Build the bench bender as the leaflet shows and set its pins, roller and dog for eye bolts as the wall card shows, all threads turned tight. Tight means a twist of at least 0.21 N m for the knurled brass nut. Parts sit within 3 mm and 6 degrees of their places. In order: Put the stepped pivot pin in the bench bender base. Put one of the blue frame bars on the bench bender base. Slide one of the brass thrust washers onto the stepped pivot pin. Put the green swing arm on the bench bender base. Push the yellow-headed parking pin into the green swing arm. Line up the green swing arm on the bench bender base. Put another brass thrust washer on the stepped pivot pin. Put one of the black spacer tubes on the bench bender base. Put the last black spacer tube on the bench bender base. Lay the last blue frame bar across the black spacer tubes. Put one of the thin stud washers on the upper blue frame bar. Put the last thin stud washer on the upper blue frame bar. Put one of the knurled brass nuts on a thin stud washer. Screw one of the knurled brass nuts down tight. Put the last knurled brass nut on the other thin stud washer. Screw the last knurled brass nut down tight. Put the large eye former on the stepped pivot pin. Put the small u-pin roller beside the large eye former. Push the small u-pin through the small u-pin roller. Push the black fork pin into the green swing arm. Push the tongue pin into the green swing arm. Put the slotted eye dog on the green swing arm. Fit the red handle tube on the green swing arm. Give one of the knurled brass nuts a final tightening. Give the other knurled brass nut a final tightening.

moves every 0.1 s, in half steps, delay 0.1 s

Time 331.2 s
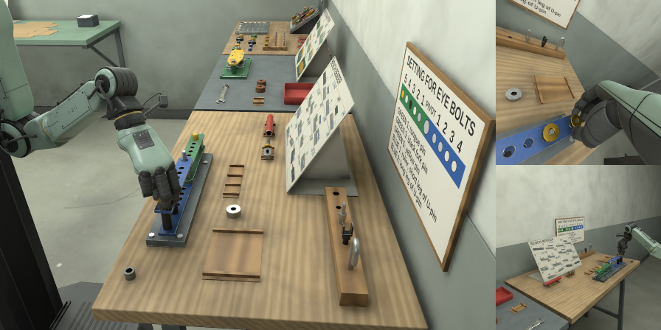C530 R447630436500600500557500417019t515541648i532579650m508577649r487552568e353611482

hold
R500500500501502502500t507519494i498490497m499492497
Rt499500500i501500500m500499500
Rt500499500m500501500
Ri500501500
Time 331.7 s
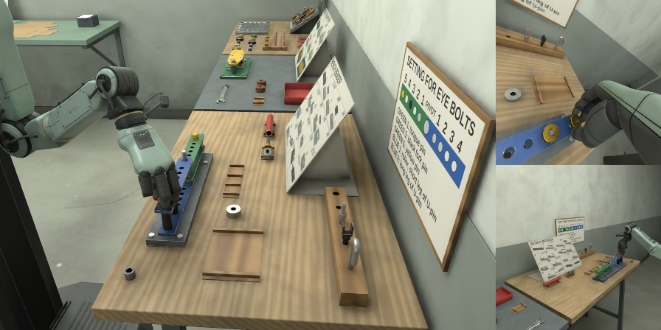C530 R447629436499600500556501417021t515539648i532581650m508578649r487552568e354611481

Rt501500500m500501500
Rt501500500i499501500
Rt501495500i500505500m500505500r500500501
Rt503490500i499507500m500507500r500498505
Rt503490500m500507500r500499506
